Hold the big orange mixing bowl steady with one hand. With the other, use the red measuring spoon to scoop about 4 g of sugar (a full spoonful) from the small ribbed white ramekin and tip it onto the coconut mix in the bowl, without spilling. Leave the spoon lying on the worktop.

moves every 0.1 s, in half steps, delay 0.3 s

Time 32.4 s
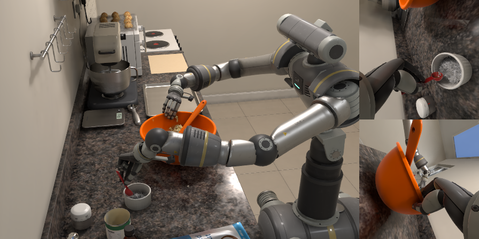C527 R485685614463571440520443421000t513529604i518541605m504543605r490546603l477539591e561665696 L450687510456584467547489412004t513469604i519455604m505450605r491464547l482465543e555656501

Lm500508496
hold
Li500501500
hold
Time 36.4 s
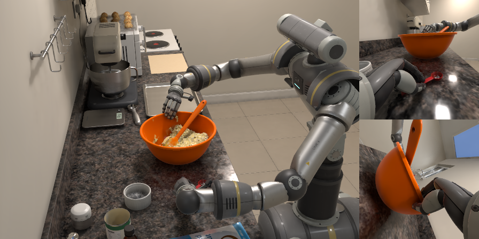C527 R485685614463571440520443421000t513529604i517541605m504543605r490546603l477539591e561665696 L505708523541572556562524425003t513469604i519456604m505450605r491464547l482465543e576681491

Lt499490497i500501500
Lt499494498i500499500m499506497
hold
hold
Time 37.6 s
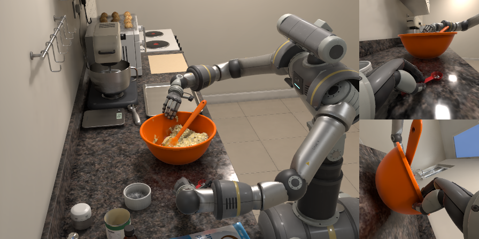C527 R485685614463571440520443421000t513529604i517541605m504543605r490546603l477539591e561665696 L505709523541572556562524425004t513469604i519455604m505450605r491464547l482465543e576681491

Lm500507497
Lt499494498m500505498
Rt501510497l501499500 Lt500498499i500499500m500502499
Lt500501500m500499500
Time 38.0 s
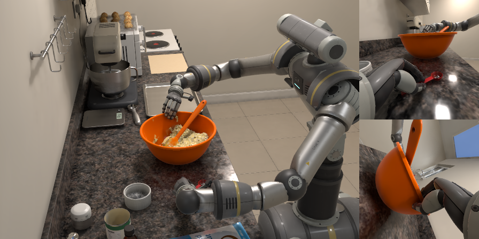C527 R485685614463571440520443421000t513529604i518541605m504543605r490546603l476539591e561665696 L505708523541572556562524425004t513469604i519456604m505450605r491464547l482465543e576681491

hold
Lt500501500i500498500m500499500
Li500498500m500499500
Lt500503500i500496500m500497500
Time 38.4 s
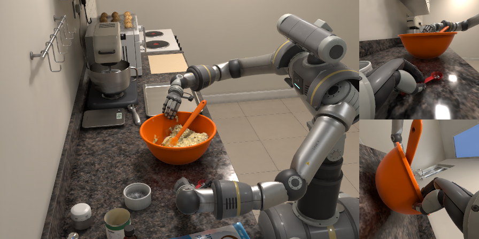C527 R485685614463571440520443421000t512530604i518541605m504543605r490546603l477539592e561665696 L505709523541572556562524425006t513470605i519455604m505449605r491464547l482465543e576681491

Lt499509500i500492501m500494500r500501502l500500501
Lt499514500i501488502m500491500r500501503l501502503
Lt499516499i501488501m500492500r500503504l500502504
Lt498514499r500501505l500501502
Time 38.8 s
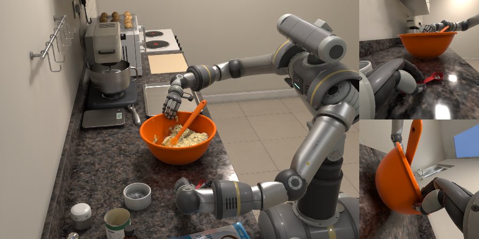C527 R485685614463571440520443421000t512530604i518541605m504543605r490546603l477539592e561665696 L505709524541572556562524425012t514473604i519450604m505446605r491464547l482465543e576681491

Lt497512499l500500501
Lt497509500r500499503l501500501
Lr500500502
Lt496505502r500500502l500500501
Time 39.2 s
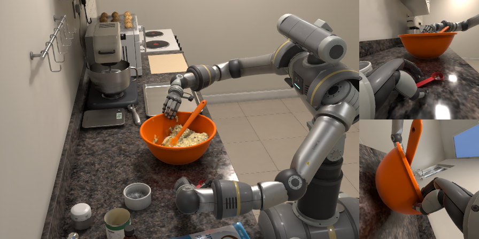C527 R485685614463571440520443421000t512530604i518541605m504543605r490546603l477539592e561665696 L505708524541572556562524425034t514485603i520439605m505438605r491466553l482467547e576681491

Ll500500501
Ll500500501
Lt495504501l500500501
Ll500500501
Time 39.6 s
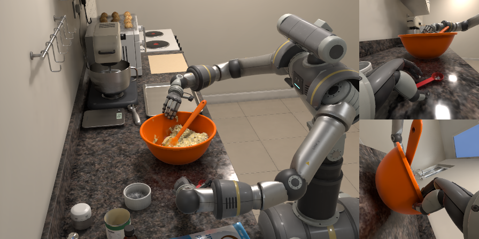C527 R485685614463571440520443421000t512530604i518541605m504543605r490546603l477539592e561665696 L505708524541572556562524425036t514486604i520438605m505438605r492466555l482467548e576681491

L502502500496500502500t495503500
L502496500492498504500t494503500l501500501
L500488500484494509500
L498478500477494513500t496501500
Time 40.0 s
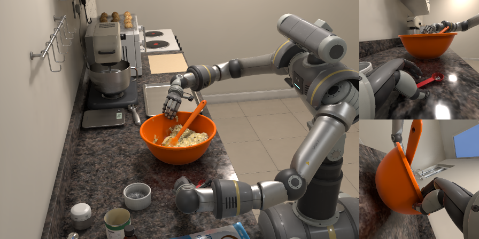C527 R485685614463571440520443421000t512530604i518541605m504543605r490546603l477539592e561665696 L505708524540573555561523425035t514486605i520438605m505438605r491466555l482467549e576681490

L500476502473494517500t501498500
L500482502471492517500t504496500
Rt503510497 L500488502471492515500
L498492502471492515500
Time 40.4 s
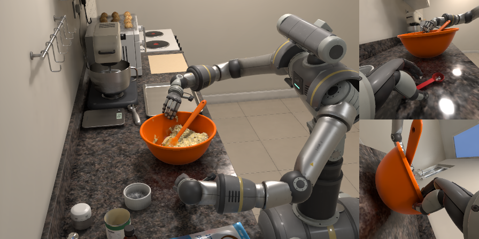C527 R485685614463571440520443421000t512530604i518541605m504543605r490546603l477539592e561665696 L504704523531584544563517424037t509487605i520438605m505438605r491466556l482467550e581680485

L498496502471492517500
L498496502473492517500e517486479
L500498502473492515500
L500496502475494515500
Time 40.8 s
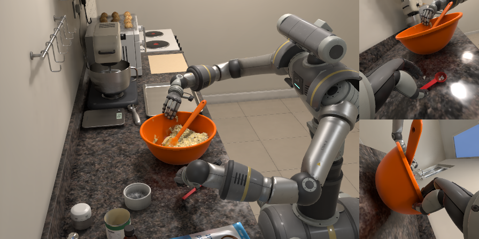C527 R485685614463571440520443421000t513530604i518541605m504543605r490546603l477539592e561665696 L504703523519594528566509425034t512484605i520438605m505438605r491466556l482467550e585678481

L498498502481496511500
L498500500488496507500
L500500500494498502500
hold
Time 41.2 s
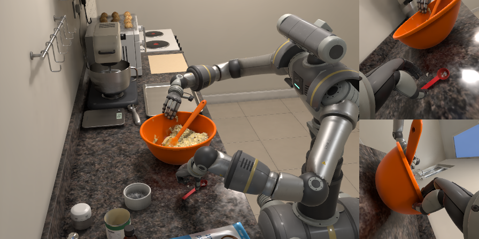C527 R485685614463571440520443421000t513529604i517541605m504543605r490546603l477539592e561665696 L503702523506600508569502428034t512484605i520438605m505438605r491466556l482467550e587675478

hold
hold
hold
hold
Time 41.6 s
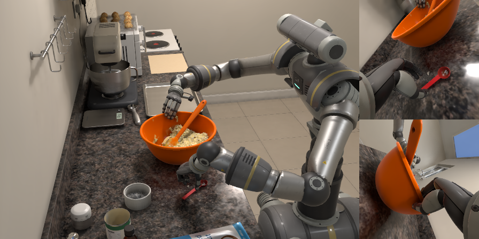C527 R485685614463571440520443421000t513530604i517541605m504543605r490546603l477539592e561665696 L503702523505600505570500428034t512484605i520438605m505438605r491466556l482467550e587675477

hold
hold
hold
hold
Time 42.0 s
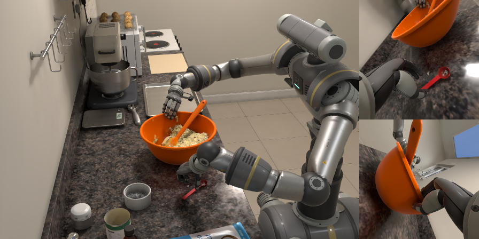C527 R485685614463571440520443421000t513529604i517541605m504543605r490546603l477539592e561665696 L503702523505600505570500428034t512484605i520438605m505438605r491466556l482467550e587675477

hold
hold
hold
hold
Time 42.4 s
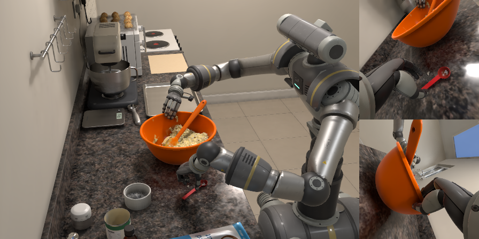C527 R485685614463571440520443421000t513530604i517541605m504543605r490546603l477539592e561665696 L503702523505600505570500428034t512484605i520438605m505438605r491466556l482467550e587675477

hold
hold
hold
hold
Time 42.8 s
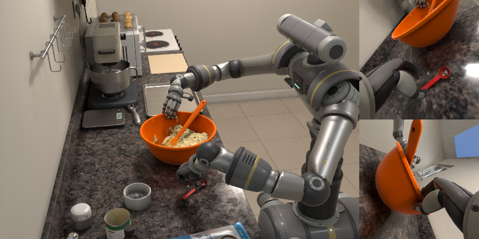C527 R485685614463571440520443421000t513530604i518541605m504543605r490546603l477539592e561665696 L503702523505600505570500428034t512484605i520438605m505438605r491466556l482467550e587675477

hold
hold
hold
hold
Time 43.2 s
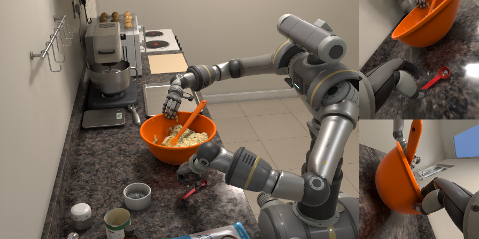C527 R485685614463571440520443421000t513530604i518541605m504543605r490546603l477539592e561665696 L503702523505600505570500428034t512484605i520438605m505438605r491466556l482467550e587675477

Rt502510497l502499499
hold
hold
hold
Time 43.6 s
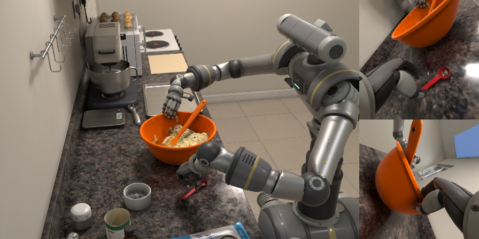C527 R485685614463571440520443421000t513530604i518541605m504543605r490546603l477539592e561665696 L503702523505600505570500428034t512484605i520438605m505438605r491466556l482467550e587675477

hold
hold
L500504500
L502510502
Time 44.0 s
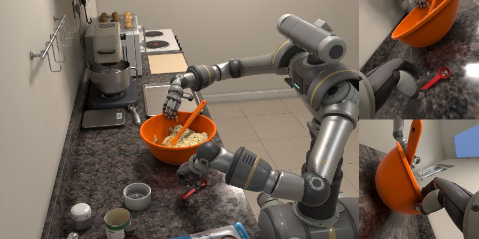C527 R485685614463571440520443421000t513530604i518541605m504543605r490546603l477539591e561665696 L503702523505600505570500428034t512484605i520438605m505438605r491466556l482467550e587675477

Rl501500500 L504516504
L506520504500498500500
L504520502
L500518500
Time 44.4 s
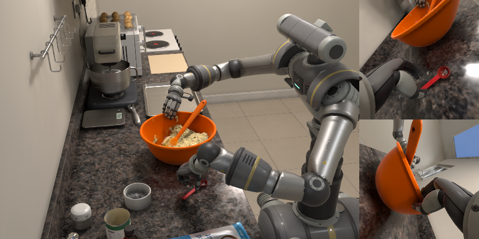C527 R485685614463571440520443421000t513530604i518541605m504543605r490546603l477539591e561665696 L504704523505600505570500428034t512484605i520438605m505438605r491466556l482467550e588676478

L500516500
L500514500
L500510500
L498508500
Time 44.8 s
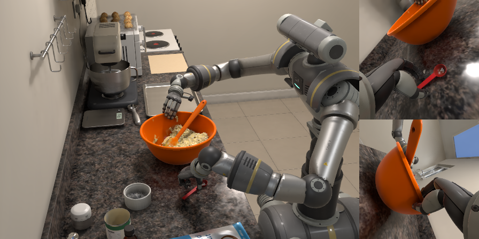C527 R485685614463571440520443421000t513530604i518541605m504543605r490546603l477539591e561665696 L504707524505600505570501429034t512484605i520438605m505438605r491466556l482467550e589677478

L500506500
Rl499500500 L500506500t500499499
hold
hold
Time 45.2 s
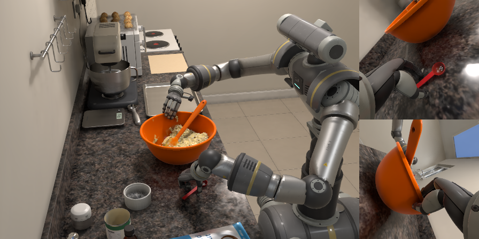C527 R485685614463571440520443421000t513530604i518541605m504543605r490546603l477539591e561665696 L504709524504600505570501429034t512484605i520438605m505438605r491466556l482467550e589678478

L500506500m501499501
hold
Rr500497499l501499500
hold
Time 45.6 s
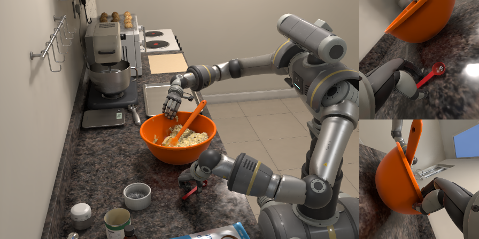C527 R485685614463571440520443421000t513530604i518541605m504543605r490546603l476539591e561665696 L504709524504600506570501429033t513484604i520438605m505438605r491466556l482467550e589678478

hold
Lm500498501
Lt500498501i500501501m500502501
L500504498t500496501i500504501m500504501
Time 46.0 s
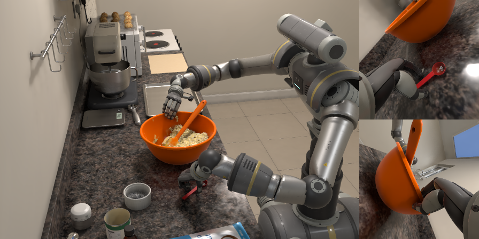C527 R485685614463571440520443421000t513530604i518541605m504543605r489546603l477539591e561665696 L504709524504600506570501429032t513484604i520438605m506439605r491466556l482467550e589678478

L498502498t500495500
Lt500494500i500506500m500505500
L500504498t500494500i500507500m500506500
Li500507500m500506500
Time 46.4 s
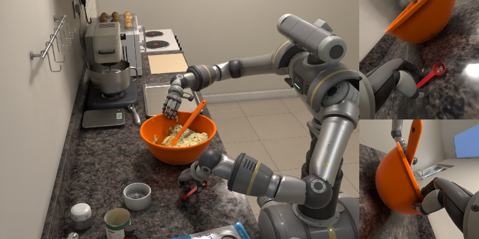C527 R485685614463571440520443421000t513530604i518541605m504543605r489546603l477539591e561665696 L504709524504600506570501429028t513481605i520440606m506440606r491466556l482467550e589678478

Lt500495500i500507500m500505500
Lt500495500i500507500m500506500
Lt500495500i500507500m500505500
Lt500499499i499502499m500505500
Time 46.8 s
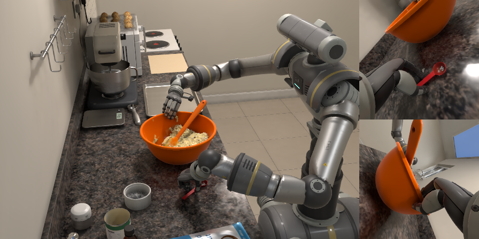C527 R485685614463571440520443421000t513530604i518541605m504543605r489546603l477539591e561665696 L504709524504600506570501429015t513475605i520448606m506446605r491466556l482467550e589678478

Lm499506500
Lt500491498i499507498m499503499
Lt502482494i498511497m499504497r500500498l500500498
Lt503475491i497514496m500507496
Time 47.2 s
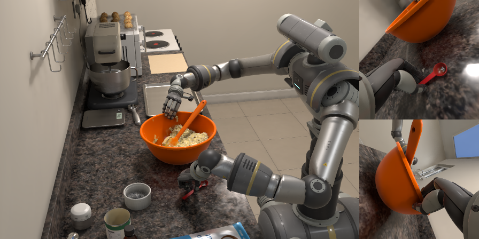C527 R485685614463571440520443421000t513530604i518541605m504543605r489546603l477539591e561665696 L504709523504600506570501429010t513474605i520452606m506452606r491466556l482467550e589678478

Li497513495m500508496r500500497
Ll501500498
Lt503477491i497514494r500500498
Lr500500498l501500498
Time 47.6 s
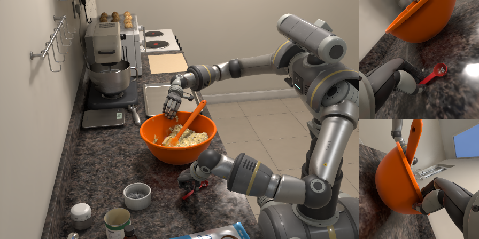C527 R485685614463571440520443421000t513530604i518541605m504543605r489546603l477539591e561665696 L504709523505600506570501429007t512472605i520453607m506452605r492466554l482467548e589678478

hold
Li496512495r500500498l500500498
hold
Lr500500498
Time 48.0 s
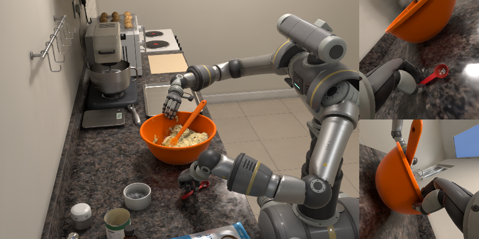C527 R485685614463571440520443421000t513530604i518541605m504543605r489546603l477539591e561665696 L504709523505600505570501429006t512472605i522454606m506452605r492466551l483467546e589678478

hold
hold
Lt505477491r500499499l500499499
hold
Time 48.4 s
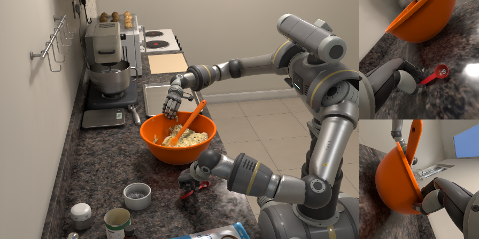C527 R485685614463571440520443421000t513530604i518541605m504543605r489546603l477539591e561665696 L504709523505600505570501429006t512472605i522454606m506452605r492467549l482467544e589678478

hold
hold
Li495513495r500499499l500499499
hold
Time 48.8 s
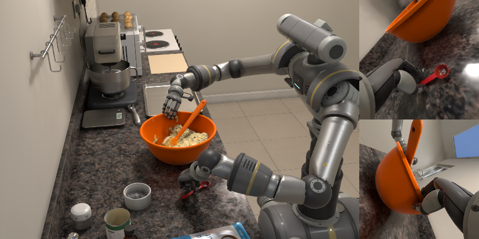C527 R485685614463571440520443421000t513530604i518541605m504543605r489546603l477539591e561665696 L504709523505600505570501429006t512472605i522454606m506452605r492466548l482466543e589678478

hold
hold
Lm498509495r499499499
hold
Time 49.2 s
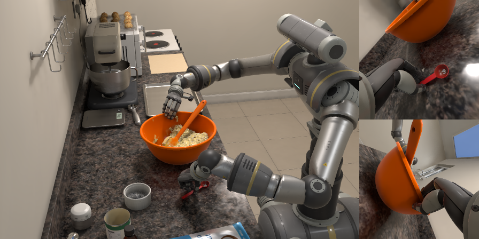C527 R485685614463571440520443421000t513530604i518541605m504543605r489546603l477539591e561665696 L504709523505600505570501429006t512472605i522454606m506452605r492465548l482465543e589678478

hold
Lt506476490
hold
hold
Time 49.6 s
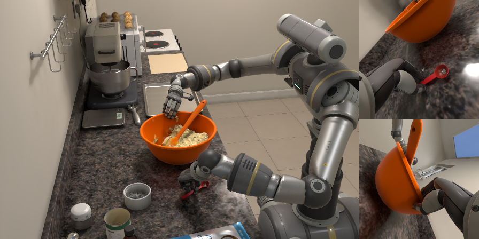C527 R485685614463571440520443421000t513530604i518541605m504543605r489546603l477539591e561665696 L504709523505600505570501429006t512472605i521454606m504452605r491464547l482465542e589678478

hold
hold
L500498500
L500492500498500502500
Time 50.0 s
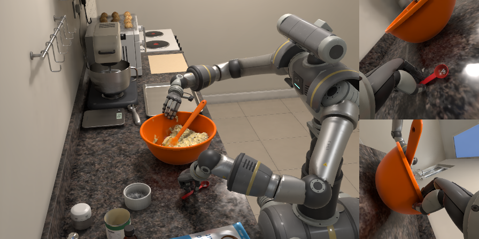C527 R485685614463571440520443421000t513530604i518541605m504543605r489546603l477539591e561665696 L504709523505600505570501429006t512472605i521454606m504452605r491464547l482465542e589678478

L500474500496502504500i495514494
L500454500492502506500
L492432498487502513500
L480420497481502519500t503477491m501507497
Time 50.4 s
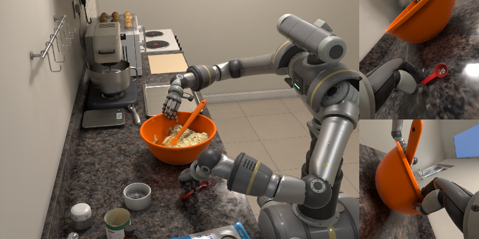C527 R485685614463571440520443421000t513530604i518541605m504543605r489546603l477539591e561665696 L504706523503600504570501428006t513472605i520453607m504452604r491464547l482465542e589677478

L468428496477504521500
L458446496475504523500
L454458494473504525500t500477491i499517493
L451464490473506525500
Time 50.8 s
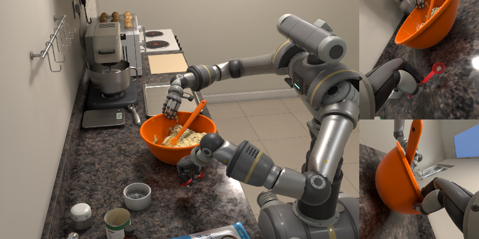C527 R485685614463571440520443421000t513530604i518541605m504543605r489546603l477539591e561665696 L501692522492599493569500427006t515471605i517452607m505453604r491464547l482465542e585671477

L449466490473506525500
L447470491473504525500
L448474493473504525500t500477491m499505498
L450480492473504525500
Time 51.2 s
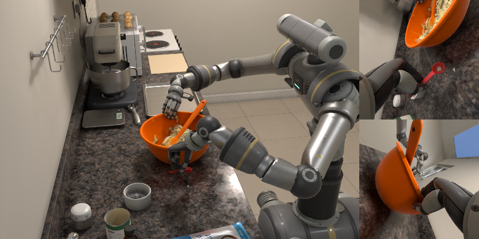C527 R485685614463571440520443421000t513530604i518541605m504543605r489546603l477539591e561665696 L488682520471592472566498425006t514472605i514453606m506454604r491464547l482465542e579668479

L451484490473504525500t499477491
L454488492473504527500
L454494492475504527500
Rt501510497i500497499m500497498r500496498 L454500492475506525500
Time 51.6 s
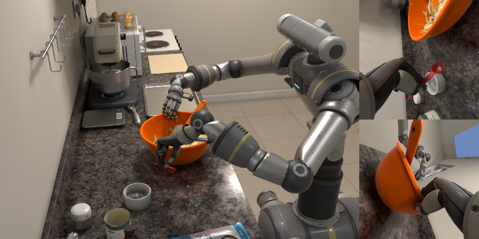C527 R485685614463571440520443421000t513530604i518541605m504543605r489546603l477539592e561665696 L478677518456579458564495424006t513472605i514453606m505453604r491464547l482465542e574666482

L453504490473506525500
L453508490473504525500t500477491m500506497
L456512492473504525500
L456512492473504525500
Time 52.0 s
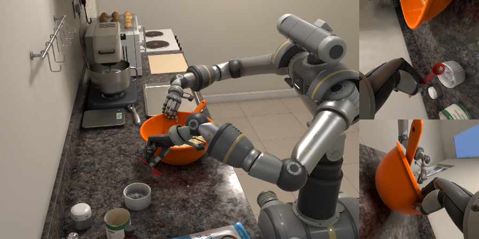C527 R485685614463571440520443421000t512530604i518541605m503543605r489546603l477539592e561665696 L465675515438556445562492422006t512472605i514453606m505453605r491464547l482465542e572668485

L457512490475504525500
L460510492477504523500
Rr501496498 L470508493483504517500
L482506497488502511500m500508496
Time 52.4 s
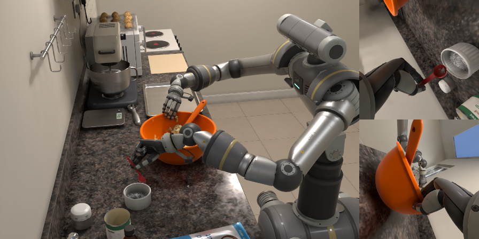C527 R485685614463571440520443421000t512530604i518541605m503543605r489546602l476539592e561665696 L456677513429535439562489422006t509472605i514453606m505452605r491464547l482465542e570671489

Rt502509497 L492504498
L496502500498500502500
hold
hold
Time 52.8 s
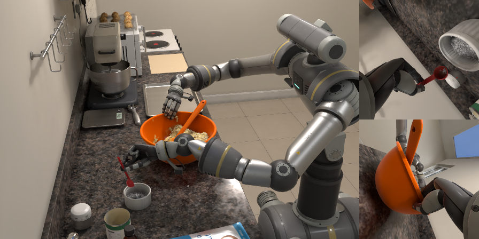C527 R485685614463571440520443421000t512530604i518541605m503543605r489546602l476539592e561665696 L451678512425520437562487422006t508472605i514454606m505452605r491464547l482465542e569673492

hold
hold
hold
Lt505477491m499509496
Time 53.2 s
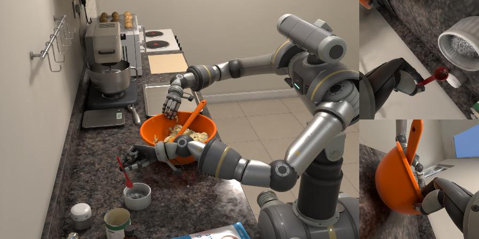C527 R485685614463571440520443421000t512530604i518541605m503543605r489546602l476539592e561665696 L450678512425519437562487422006t508472605i514454606m506452605r491464547l482465542e568674492

hold
hold
hold
hold
